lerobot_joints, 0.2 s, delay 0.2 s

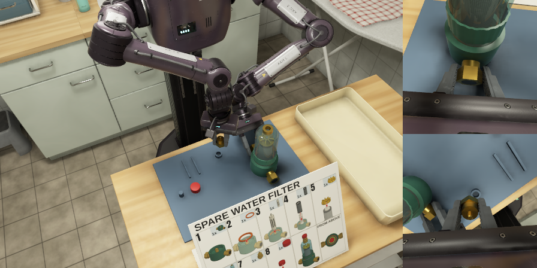R joints 112 17 -123 104 -60 14 31, 443 -55 120, 0 0 -100, -59 -81 0, 27. L joints 55 37 -113 113 34 -75 -104, 465 69 28, 77 1 -64, 2 -100 0, 40. Torso joints 759. Base. Camera 1099 -322 1046, -60 19 -78, 38 92 -7
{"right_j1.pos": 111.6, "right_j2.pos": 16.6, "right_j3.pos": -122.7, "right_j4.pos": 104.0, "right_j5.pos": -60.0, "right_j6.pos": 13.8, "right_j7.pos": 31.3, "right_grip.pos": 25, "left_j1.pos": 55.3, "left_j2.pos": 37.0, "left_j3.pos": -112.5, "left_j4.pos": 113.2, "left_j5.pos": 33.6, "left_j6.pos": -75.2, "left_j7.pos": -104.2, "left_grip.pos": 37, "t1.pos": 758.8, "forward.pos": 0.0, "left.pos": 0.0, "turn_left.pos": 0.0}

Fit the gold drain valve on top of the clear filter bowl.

{"right_j1.pos": 117.5, "right_j2.pos": 13.9, "right_j3.pos": -124.1, "right_j4.pos": 98.9, "right_j5.pos": -59.6, "right_j6.pos": 22.2, "right_j7.pos": 11.7, "right_grip.pos": 16, "left_j1.pos": 55.5, "left_j2.pos": 36.8, "left_j3.pos": -112.9, "left_j4.pos": 113.0, "left_j5.pos": 33.9, "left_j6.pos": -75.0, "left_j7.pos": -104.0, "left_grip.pos": 29, "t1.pos": 760.4, "forward.pos": 0.0, "left.pos": -0.1, "turn_left.pos": 0.0}
